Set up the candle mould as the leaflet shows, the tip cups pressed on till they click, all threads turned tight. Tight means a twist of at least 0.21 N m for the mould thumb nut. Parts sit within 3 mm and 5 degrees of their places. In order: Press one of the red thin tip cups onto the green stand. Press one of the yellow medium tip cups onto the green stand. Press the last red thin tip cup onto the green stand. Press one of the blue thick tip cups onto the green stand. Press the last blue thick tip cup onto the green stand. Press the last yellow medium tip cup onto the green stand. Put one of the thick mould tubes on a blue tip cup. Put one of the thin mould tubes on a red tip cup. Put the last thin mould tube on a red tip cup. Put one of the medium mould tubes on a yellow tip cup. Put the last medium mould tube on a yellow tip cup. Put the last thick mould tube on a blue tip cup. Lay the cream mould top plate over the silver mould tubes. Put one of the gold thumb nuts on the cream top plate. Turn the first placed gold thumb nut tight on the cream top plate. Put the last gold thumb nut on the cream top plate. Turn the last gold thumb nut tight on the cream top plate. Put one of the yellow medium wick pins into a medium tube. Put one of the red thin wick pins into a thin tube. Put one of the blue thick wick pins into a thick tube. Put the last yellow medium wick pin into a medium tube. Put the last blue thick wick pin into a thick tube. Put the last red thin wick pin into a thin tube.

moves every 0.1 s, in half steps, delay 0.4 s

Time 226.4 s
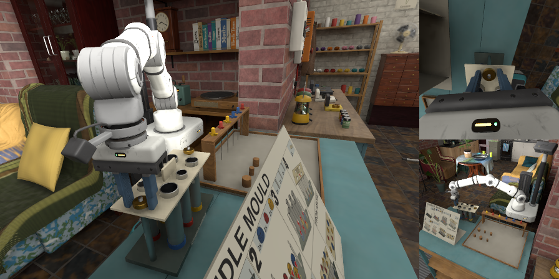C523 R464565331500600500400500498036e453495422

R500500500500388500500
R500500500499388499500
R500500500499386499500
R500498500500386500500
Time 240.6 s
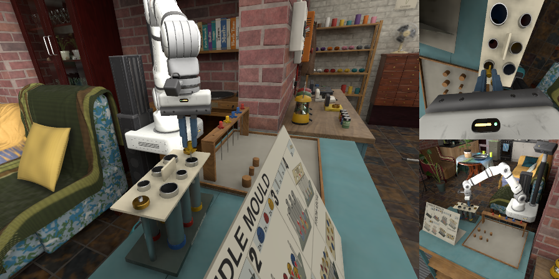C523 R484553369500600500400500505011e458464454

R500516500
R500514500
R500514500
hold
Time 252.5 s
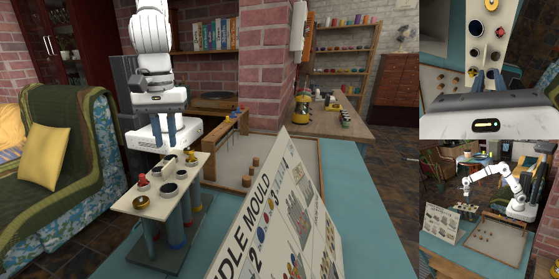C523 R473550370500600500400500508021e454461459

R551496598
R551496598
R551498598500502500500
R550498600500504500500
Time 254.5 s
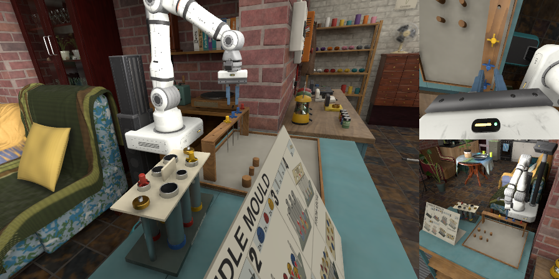C523 R520550463500600500401500516021e449448504

R501540499
R500540500
R500532500
R500522500
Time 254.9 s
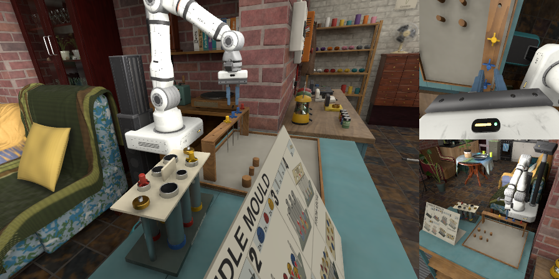C523 R520552463500600500401500516021e450448503

R500512500
hold
hold
R500498500500500500478
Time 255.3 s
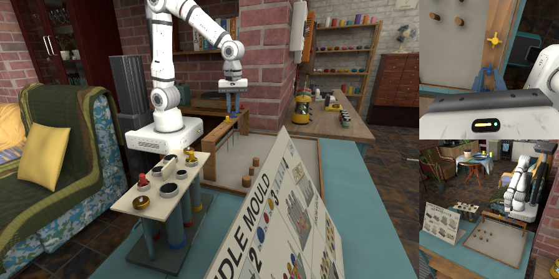C523 R520560463500600500401500516021e454448501

hold
hold
hold
hold
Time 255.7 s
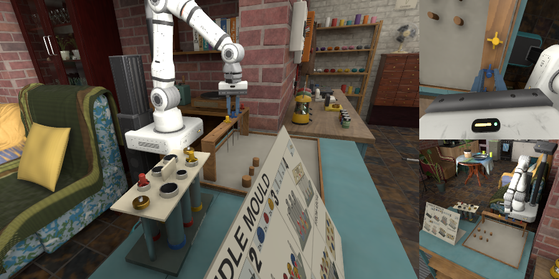C523 R520561463500600500401500516021e454448501

hold
R500482500
R500460500
R497434500
R499414499
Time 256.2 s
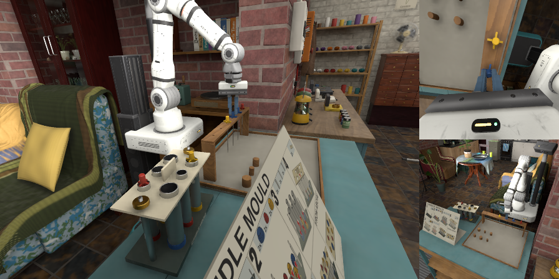C523 R520561463500600500401500516011e454448501

R500398500
R500390500
R499388499
R495390493
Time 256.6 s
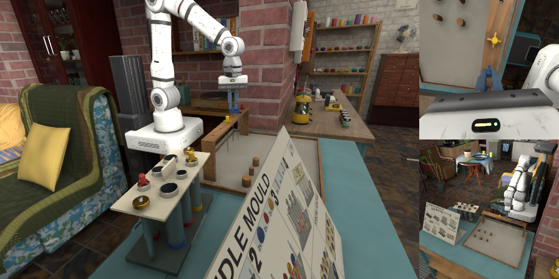C523 R520551463500600500401500516011e448448504

R482408470
R466432442500498500500
R454464417
R446486405499496501500
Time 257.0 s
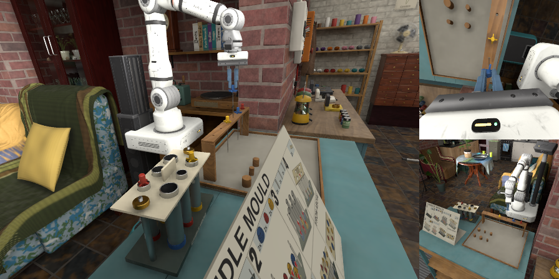C523 R520528462500600500401500516011e441448508

R443500399499496501500
R443502399499496501500
R443502399499496501500
R443502399499496501500
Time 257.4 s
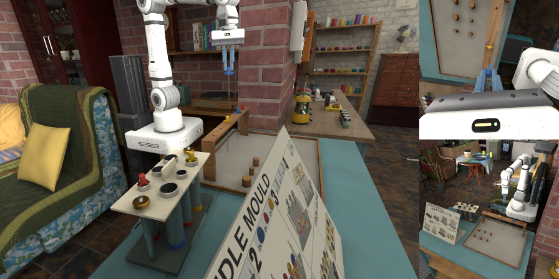C523 R513516450501600501401501515011e441448508

R443502399499496501500
R443502399499496501500
R443502399499496501500
R443502399499496501500
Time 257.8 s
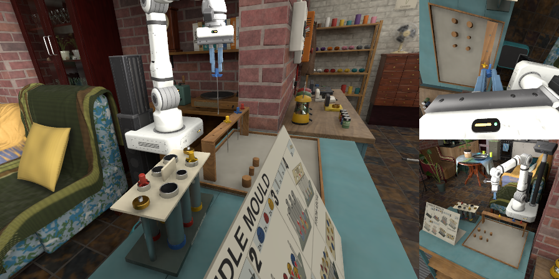C523 R501515429501600501401501512011e446448502

R443504396
R443504396499496501500
R443502399
R443504402497496500500
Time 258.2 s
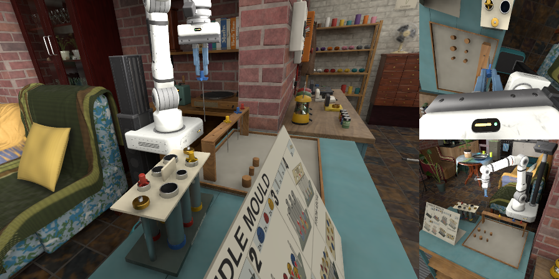C523 R489515408500600501400500510011e450449490

R449516410
R458530424499496501500
R474550452
R489568479
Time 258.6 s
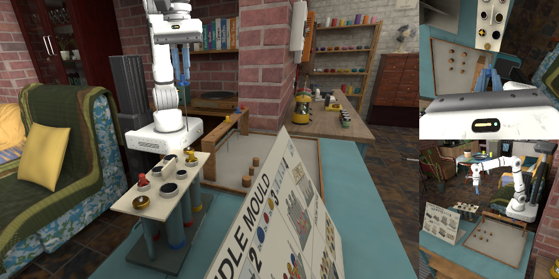C523 R477515387500600501400500507011e451453474

R498580496
R500586500
R500590500
R500590500
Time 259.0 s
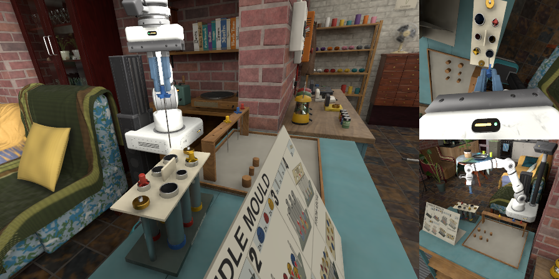C523 R470523374500600500400500505011e451457465

R500580500
R500564500
R500536500
R499512501
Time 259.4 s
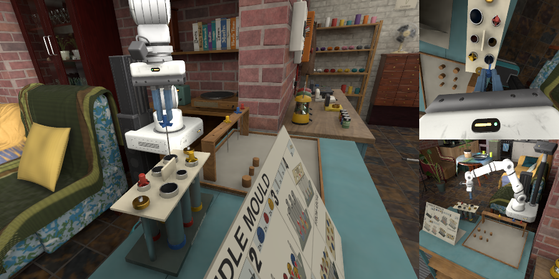C523 R470542374500600500400500505011e452459462

hold
hold
R500508500
R501516501
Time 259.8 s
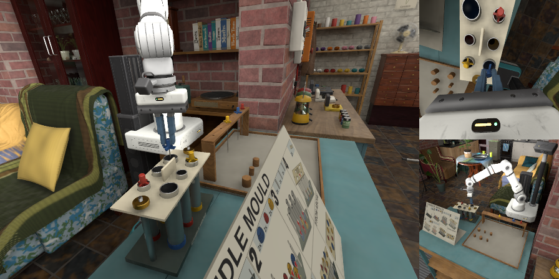C523 R470553374500600500400500505011e452460459

R501520501
R500520500
R500518500
R500516500
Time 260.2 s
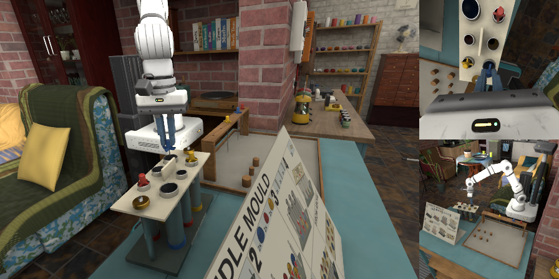C523 R470554374500600500400500505011e452461459

R500514500
R500512500
R500508500
hold
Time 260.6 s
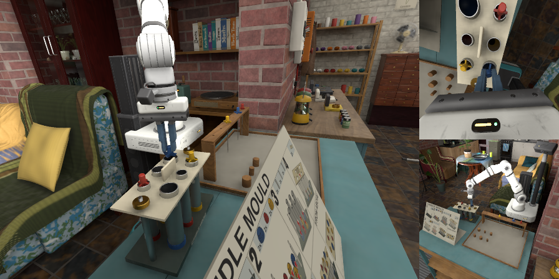C523 R470558374500600500400500505011e453461457

hold
R500500500
R500498500500500500510
hold
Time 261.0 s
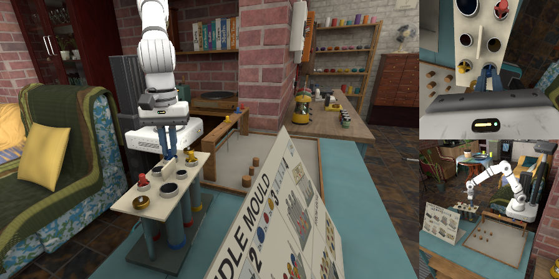C523 R470560374500600500400500505011e453462457

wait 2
R500496500
R500474500
R505454507
R521450536500492500500
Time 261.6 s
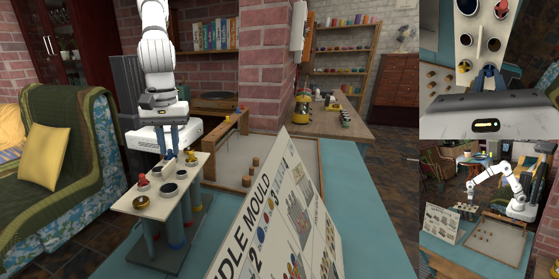C523 R470560374500600500400500505021e453462457

R538464568500482500500
R552478588500476500500
R555490594500476500500
R557496595501474499500
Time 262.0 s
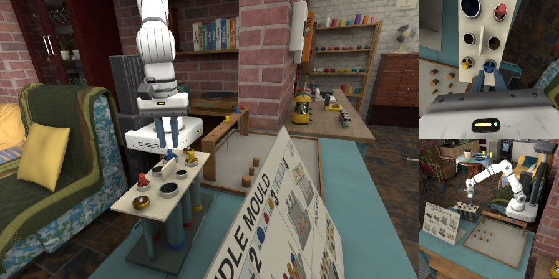C523 R471552377500600500400500503021e453459462

R558496596501474499500
R558496596501474499500
R557496595501474501500
R557496595501476501500
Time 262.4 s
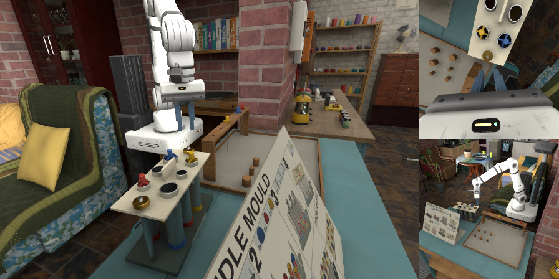C523 R483549396500600499401500485021e454453476

R557494595501476499500
R557494595501474499500
R557496595501474499500
R559496595501474499500
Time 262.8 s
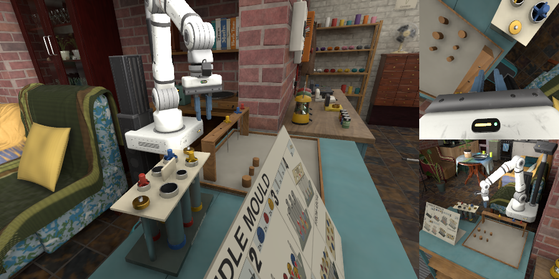C523 R495549416499600499405499467021e453450489

R555498591501476499500
R543508572503482500500
R529518548503488500500
R518514522501494499500
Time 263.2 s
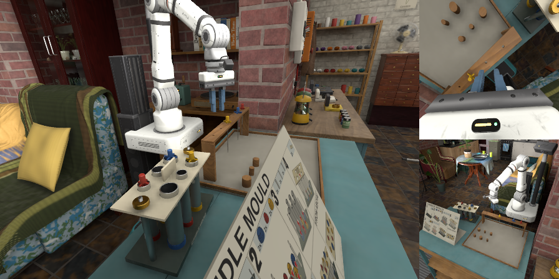C523 R506548436500600499413500450021e450448499

R506506508
hold
hold
R501516499
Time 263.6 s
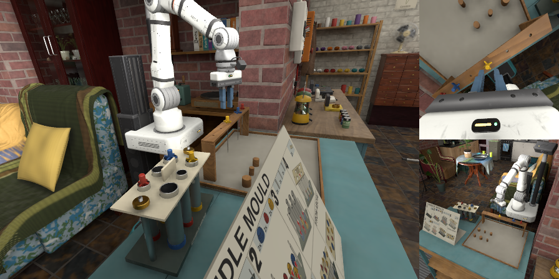C523 R513550447500600500419500442021e450448501

R500532497
R500540497
R501538499
R499532501
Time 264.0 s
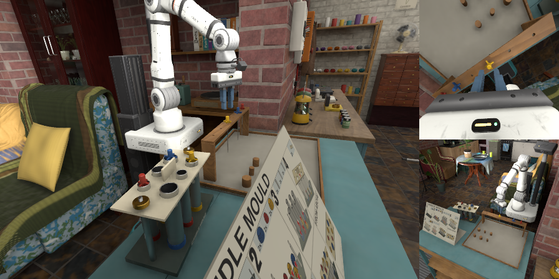C523 R513551447500600500418500442021e451448500

R499524501
R500512500
hold
hold
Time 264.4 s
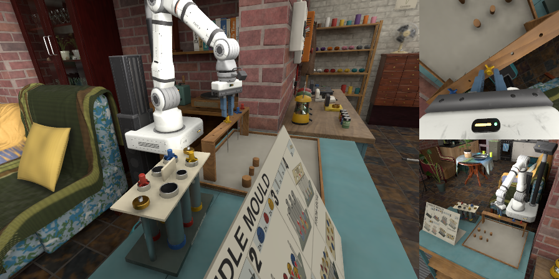C523 R513559447500600500418500442021e454449497

R500500500500500500478
hold
hold
hold
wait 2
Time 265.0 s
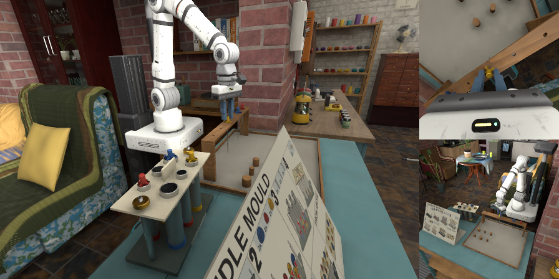C523 R513561447500600500418500442021e455449497

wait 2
R500482500
R500460500
R497434500
R499416499
